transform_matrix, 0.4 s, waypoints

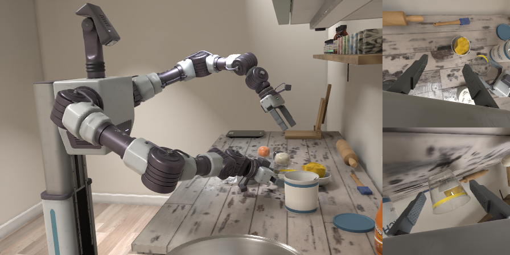R 692 89 43, 73 55 -41, -54 83 16, 104. L 710 276 197, 54 -20 -82, -34 -94 0, 80. Camera 704 -1182 470, -25 95 -18, 97 25 -5
right matrix: -0.426 -0.538 0.727 0.692 -0.109 0.828 0.550 0.089 -0.898 0.155 -0.411 0.043; gripper: 0.104
left matrix: 0.768 -0.341 0.542 0.710 -0.279 -0.940 -0.196 0.276 0.576 -0.001 -0.817 0.197; gripper: 0.080

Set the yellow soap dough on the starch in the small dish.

right matrix: -0.425 -0.539 0.727 0.644 -0.108 0.828 0.551 0.050 -0.899 0.156 -0.410 0.092
left matrix: 0.768 -0.341 0.542 0.709 -0.279 -0.940 -0.196 0.275 0.576 -0.001 -0.817 0.197
